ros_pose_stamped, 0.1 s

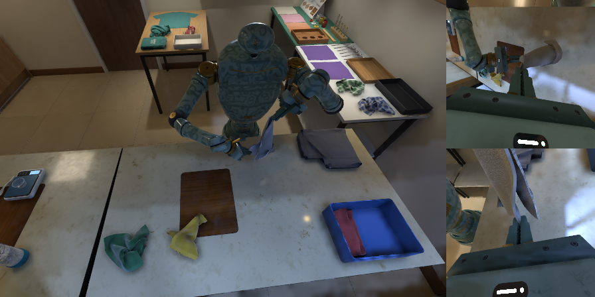R 508 -64 176, -20 74 -64, 96 28 2, 4. L 476 43 374, -4 -54 -84, 5 84 -54, 3. Base. Camera 1099 -236 981, -61 5 -79, 8 100 -1
right_pose: {position: {x: 0.5080, y: -0.0640, z: 0.1763}, orientation: {x: -0.541, y: -0.725, z: -0.262, w: 0.335}}
right_gripper: {position: 0.0036}
left_pose: {position: {x: 0.4764, y: 0.0432, z: 0.3735}, orientation: {x: -0.028, y: -0.959, z: 0.283, w: 0.012}}
left_gripper: {position: 0.0033}
base: {forward: 0.0000, left: 0.0000, turn_left: 0.000}

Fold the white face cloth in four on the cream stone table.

right_pose: {position: {x: 0.5098, y: -0.0653, z: 0.1829}, orientation: {x: -0.548, y: -0.726, z: -0.264, w: 0.321}}
right_gripper: {position: 0.0060}
left_pose: {position: {x: 0.4788, y: 0.0516, z: 0.3721}, orientation: {x: 0.027, y: -0.961, z: 0.275, w: 0.000}}
left_gripper: {position: 0.0017}
base: {forward: 0.0001, left: -0.0001, turn_left: 0.000}
